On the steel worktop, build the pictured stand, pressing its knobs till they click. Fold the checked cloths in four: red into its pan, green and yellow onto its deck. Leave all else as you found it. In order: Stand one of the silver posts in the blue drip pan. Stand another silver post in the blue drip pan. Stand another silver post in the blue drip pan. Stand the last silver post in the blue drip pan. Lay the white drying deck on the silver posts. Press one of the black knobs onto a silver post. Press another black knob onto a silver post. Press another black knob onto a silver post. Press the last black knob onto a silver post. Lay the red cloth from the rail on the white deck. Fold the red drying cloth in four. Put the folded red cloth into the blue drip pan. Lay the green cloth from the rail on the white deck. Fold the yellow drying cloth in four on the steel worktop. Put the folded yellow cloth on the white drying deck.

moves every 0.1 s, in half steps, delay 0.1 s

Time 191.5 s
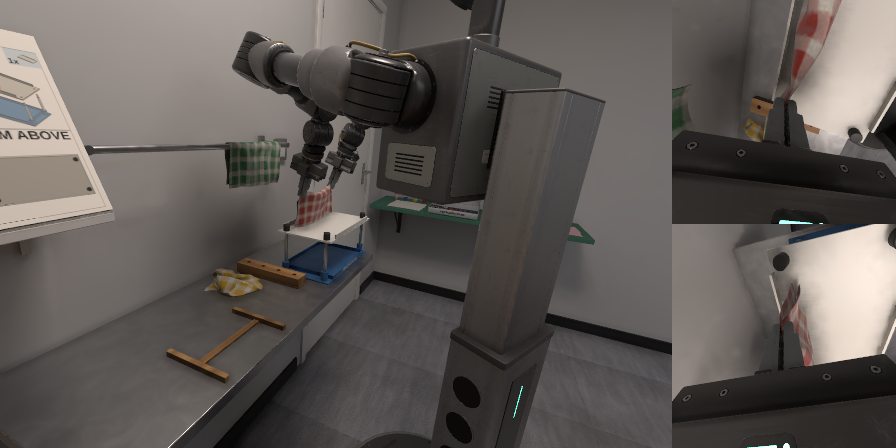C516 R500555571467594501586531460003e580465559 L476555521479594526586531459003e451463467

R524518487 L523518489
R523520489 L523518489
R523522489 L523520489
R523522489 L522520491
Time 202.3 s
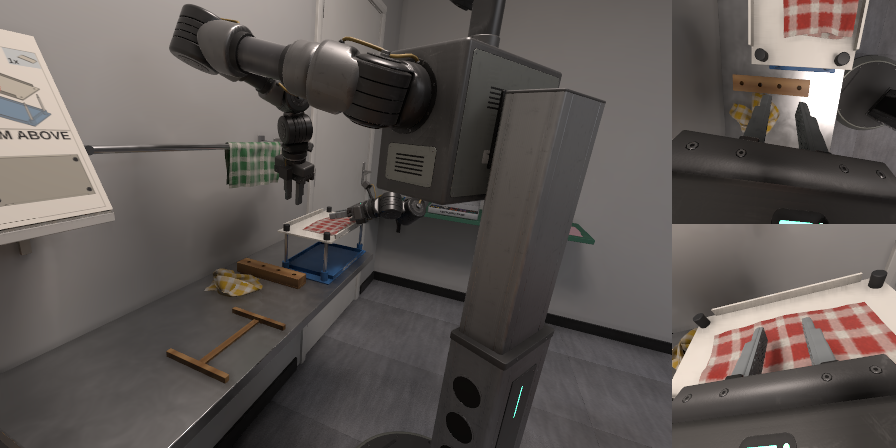C516 R504574539414531541543500590044e599526556 L473552489498595533581521445031e430461434

R500512500e516516494
R502512501e513514495
R502512501e512514494
R502512501e512518493
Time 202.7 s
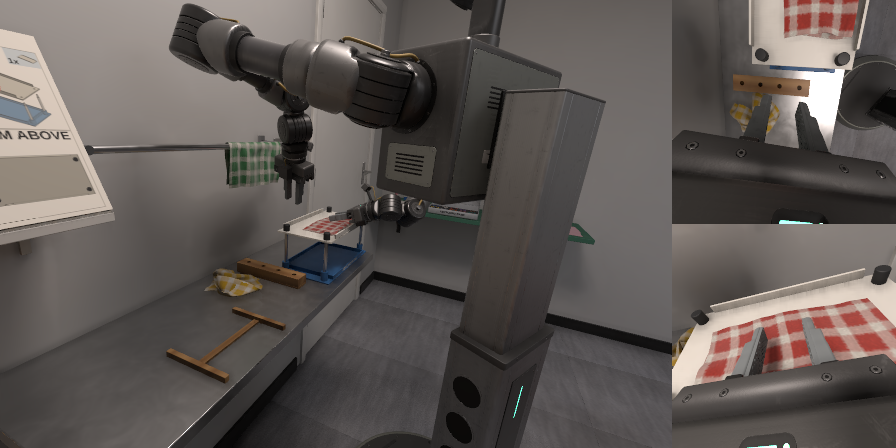C516 R504576539414531540542500591044e601529555 L473552489498594533581521445031e430461434

R500510500499500502500e514518494
R501508498e512516493
R500506500e510512494
R500506500
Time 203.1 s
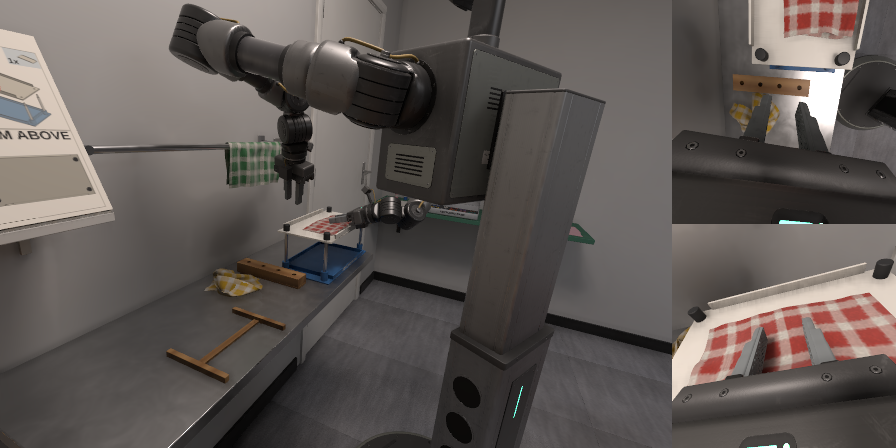C516 R504578539414531540542501591044e604532554 L472552489498595533581521445031e430461434

R500506500
R500508500
R500508500
R500506500
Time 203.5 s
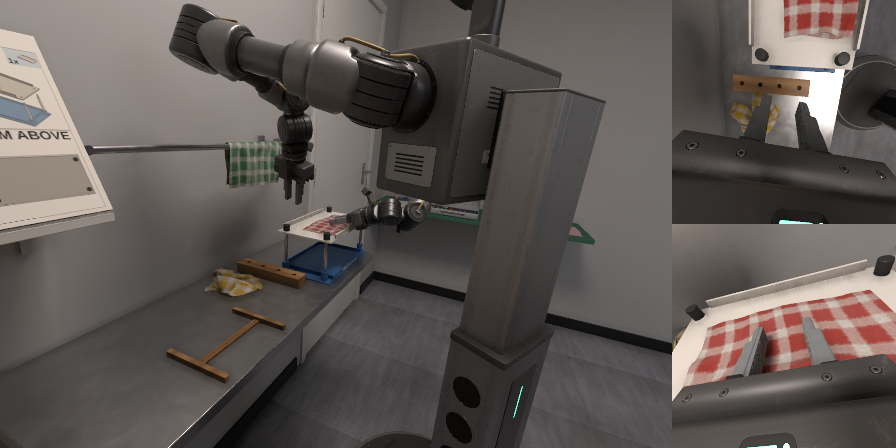C516 R503580539414531540542501591044e604533553 L472552489498595533581521445031e430461434

R501506498
R500506500
R500508500
R500500500
